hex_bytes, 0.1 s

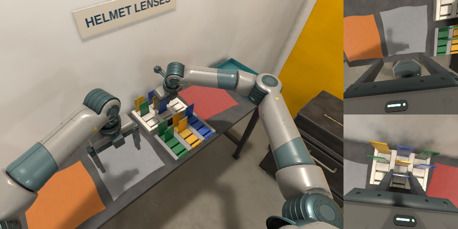R -38 743 704, -22 94 26, 77 0 64, 53. L -170 641 356, 0 100 0, 77 0 64, 128. Base. Camera 829, 1 76 65, 100 -1 0

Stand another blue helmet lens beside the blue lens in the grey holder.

80680380780E7F88089D9800800800800800800000800800800
